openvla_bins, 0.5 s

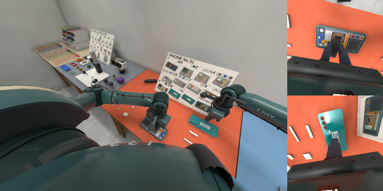R 359 133 543, 0 69 73, 57 -60 56, 0. L 71 167 538, 1 69 73, -77 -46 45, 22. Base. Head 28 47. Camera 559, 0 -68 -73

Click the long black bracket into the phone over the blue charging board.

128 128 128 128 128 128 0 149 161 120 128 126 126 49 128 128 128 128 128
